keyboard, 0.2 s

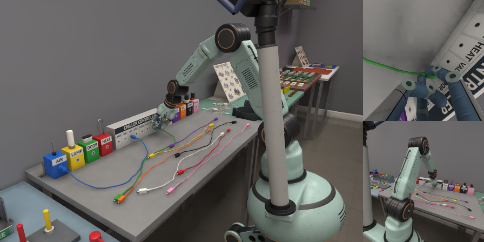R -113 493 1259, -39 88 27, -72 -48 50, 18, tips 0 28 102, 11 6 147, -10 2 146. Base. Camera 1354, 0 34 94, 100 -1 0

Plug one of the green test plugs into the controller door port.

> x15 thumb 0 0 -2 middle -1 2 0
